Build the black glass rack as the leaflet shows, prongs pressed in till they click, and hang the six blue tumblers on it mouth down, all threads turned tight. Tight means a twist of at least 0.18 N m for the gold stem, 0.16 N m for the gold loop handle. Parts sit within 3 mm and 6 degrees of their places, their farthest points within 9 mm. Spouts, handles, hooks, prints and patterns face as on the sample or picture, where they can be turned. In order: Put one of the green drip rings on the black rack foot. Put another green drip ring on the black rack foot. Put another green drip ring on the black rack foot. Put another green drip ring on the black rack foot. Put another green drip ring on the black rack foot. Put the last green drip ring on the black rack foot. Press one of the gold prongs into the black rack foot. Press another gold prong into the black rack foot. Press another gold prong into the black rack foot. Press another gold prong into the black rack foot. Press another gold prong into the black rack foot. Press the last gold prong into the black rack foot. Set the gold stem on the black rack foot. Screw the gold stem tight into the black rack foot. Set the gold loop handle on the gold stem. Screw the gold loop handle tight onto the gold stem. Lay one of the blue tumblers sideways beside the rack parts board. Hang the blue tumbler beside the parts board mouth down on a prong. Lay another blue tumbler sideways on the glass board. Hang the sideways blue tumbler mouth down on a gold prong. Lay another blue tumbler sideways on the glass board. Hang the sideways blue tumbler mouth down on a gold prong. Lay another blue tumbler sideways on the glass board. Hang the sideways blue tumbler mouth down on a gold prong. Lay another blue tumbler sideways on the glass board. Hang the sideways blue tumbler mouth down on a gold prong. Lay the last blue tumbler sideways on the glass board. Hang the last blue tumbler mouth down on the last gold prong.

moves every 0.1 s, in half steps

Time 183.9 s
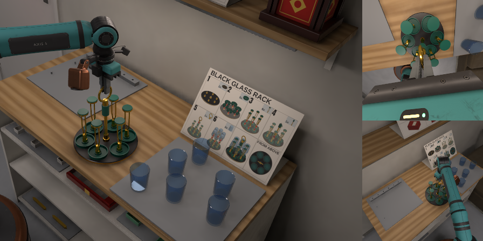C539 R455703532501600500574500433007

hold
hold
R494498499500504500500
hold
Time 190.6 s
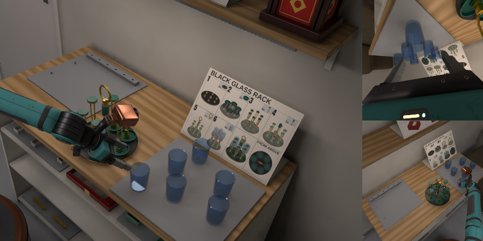C539 R481731477572565523470500595092

R518568453508468477500
R512566469509470479500
R506552484507476483500
R503532493505484489500
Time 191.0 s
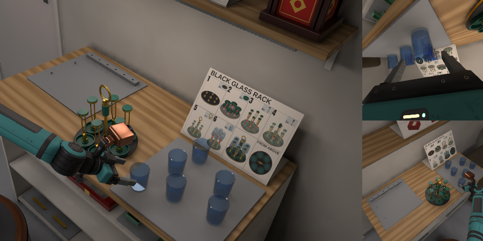C539 R484742472574556538455500589092

hold
hold
hold
hold
R512516506
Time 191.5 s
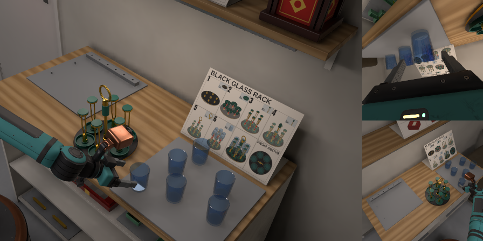C539 R484743472574555540453500588092

R525534514
R538554522
R545560525
R542558524
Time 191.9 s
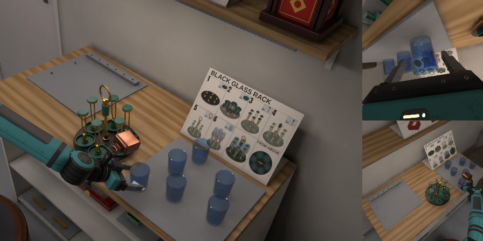C539 R490751475574555540453500588092

R538552522
R525534514
hold
hold
